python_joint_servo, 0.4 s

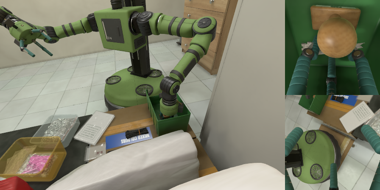R joints 81 38 -51 84 -60 90 -44, 493 -75 655, -13 76 -63, 99 14 -4, 102. L joints 67 90 -100 105 -100 58 -85, 326 467 287, 0 0 -100, -97 24 0, 45. Torso joints 225. Camera 740 648 834, -62 -48 -62, -55 83 -10
right.servo_j([1.405, 0.667, -0.893, 1.471, -1.055, 1.570, -0.773])
right.gripper.move(0.102)
left.servo_j([1.162, 1.566, -1.741, 1.840, -1.744, 1.017, -1.490])
left.gripper.move(0.045)
torso.move(0.225)

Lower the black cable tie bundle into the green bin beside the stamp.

left.servo_j([1.261, 1.690, -1.588, 2.002, -1.709, 1.243, -1.474])
